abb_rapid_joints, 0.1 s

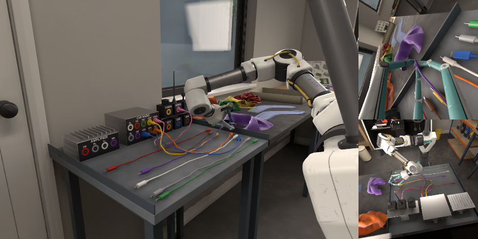R joints 150 39 -131 97 -108 116 129, 629 -442 38, 0 -87 -49, 0 49 -87, 7, tips 0 -19 199, 5 3 199, -4 3 199. Torso joints 100. Base. Camera 88 522 357, 64 -72 -26, -75 -66 0
MoveAbsJ [149.6,38.9,-131.0,96.7,-107.8,115.5,129.2], vmax, fine, tool0;
g_MoveTo 6.8;
Set_thumb [0.0,-18.7,199.4];
Set_index [5.3,2.6,199.1];
Set_middle [-4.0,2.6,199.4];
Set_torso [99.8];
Set_base [0.0,0.0,0.0];

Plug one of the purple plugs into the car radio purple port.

MoveAbsJ [150.1,38.8,-130.9,97.9,-108.2,115.3,128.7], vmax, fine, tool0;
g_MoveTo 0.0;
Set_thumb [0.0,-9.8,197.0];
Set_index [-5.2,-2.9,194.8];
Set_middle [6.5,-4.4,194.6];
Set_base [-0.1,0.0,0.0];
